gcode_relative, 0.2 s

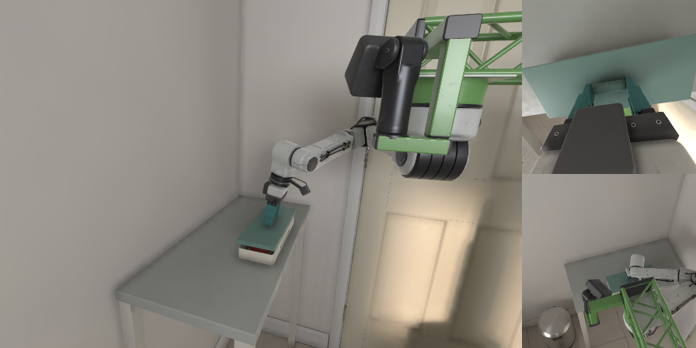R 715 -126 81, 18 0 -98, 0 -100 0, 59. Camera 509 640 434, 30 -92 -25, -95 -32 4

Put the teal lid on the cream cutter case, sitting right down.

G91 G1 X0.4 Y-0.3 Z-2.0 A0.0 B0.0 C0.0 S53.4
